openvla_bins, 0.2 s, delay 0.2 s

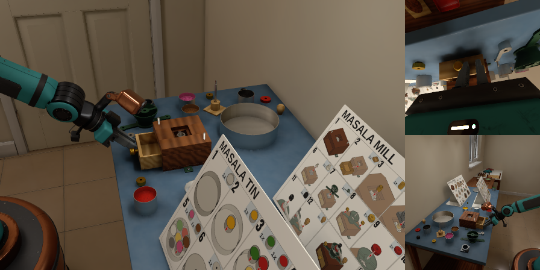R -208 25 1175, 65 49 58, -28 -56 78, 15. Camera 747, 1 -81 -58

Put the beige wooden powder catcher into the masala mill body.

140 126 131 128 128 128 36
